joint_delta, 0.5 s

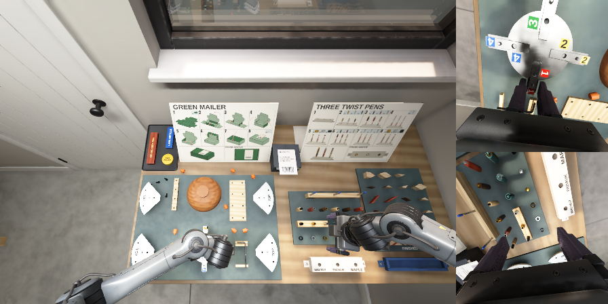R joints 8 77 -54 123 -55 -35 39, 220 -359 1030, 0 0 -100, -99 17 0, 94. L joints 1 20 -62 98 -48 -77 21, 167 25 920, 0 0 -100, 100 1 0, 24. Torso joints 786. Base. Head 0 69. Camera 216 0 1813, 36 0 -93, 0 -100 0

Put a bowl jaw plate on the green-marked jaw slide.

R500499500500500499500500 L457499562541451465496540
